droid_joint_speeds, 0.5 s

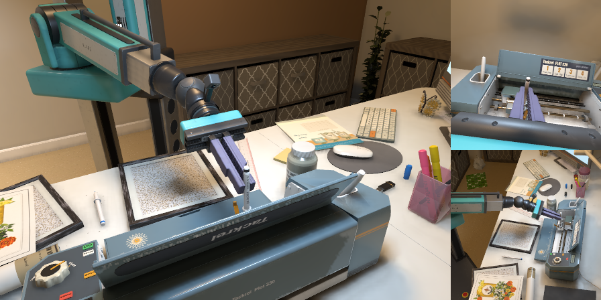R joints -66 79 78 -65 -24 71, 475 707 148, 69 64 -34, 68 -73 0, 9. Torso joints 575. Camera 919 828 473, -83 -29 -49, -31 95 -3

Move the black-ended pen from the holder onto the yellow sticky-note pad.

[-0.11, 0.34, 0.016, 0.93, -0.60, -0.85, 1.00, 0.000]
